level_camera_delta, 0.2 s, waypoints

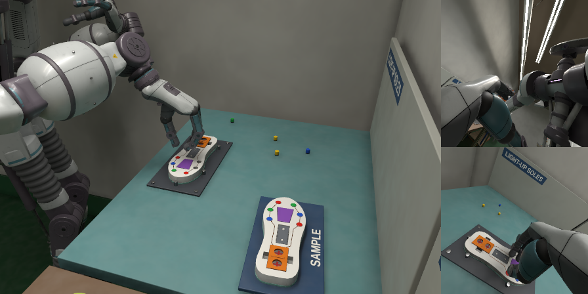R -93 449 851, 2 100 -1, 96 -2 -28, 16, tips 21 40 153, 34 76 155, 9 76 155. L -438 180 1163, -78 0 -63, -52 57 64, 119, tips 21 13 152, 30 -130 154, 6 -130 154. Base. Camera 525, 1 48 88, 100 -1 0

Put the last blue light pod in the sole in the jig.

R543493509500497500499t500500500i500500500m500500500 L501500500 B500500500
